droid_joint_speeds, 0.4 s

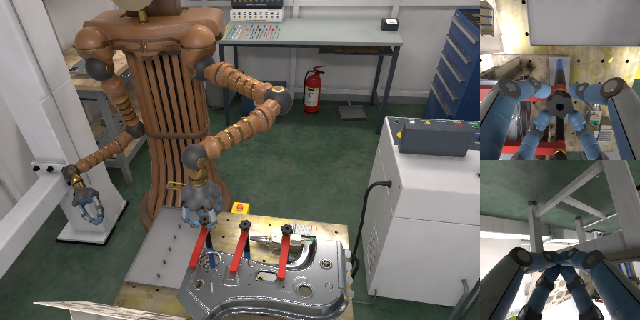R joints 12 -22 20 112 61 -79 -116, 467 -279 -6, 58 58 -58, -7 74 67, 6, tips 0 -14 178, 11 -2 179, 1 11 179, -10 -1 179. L joints 56 89 -92 98 88 -88 83, 701 343 311, 0 0 -100, -75 -66 0, 45, tips 0 32 179, 32 0 179, 0 -33 179, -32 0 179. Torso joints 243. Base. Camera 1513 615 1233, -78 -12 -62, -12 99 -5

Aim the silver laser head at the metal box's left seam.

[0.00, 0.00, 0.00, -0.01, 0.00, 0.00, -0.01, 1.00, 0.000, 0.000, 0.000, 0.000, 0.000, 0.000, 0.000, 0.000, 0.000, 0.000, 0.000, 0.000, 0.00, -0.01, 0.00, 0.00, 0.00, -0.01, 0.78, 0.77, 0.000, 0.000, 0.000, 0.000, 0.000, 0.000, 0.000, 0.000, 0.000, 0.000, 0.000, 0.000, 0.003, 0.000, 0.000, 0.000]
